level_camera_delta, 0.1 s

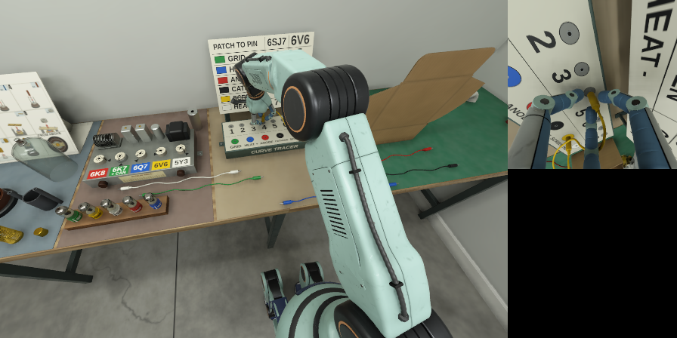R 37 545 628, 19 95 26, 54 -33 78, 23, tips 0 -23 147, 16 9 145, -15 7 145. Base. Head -10 56. Camera 621, 0 83 56, 100 0 0

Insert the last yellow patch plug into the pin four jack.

R500498502489500509504t500501500i503501501m497504502 B500500500
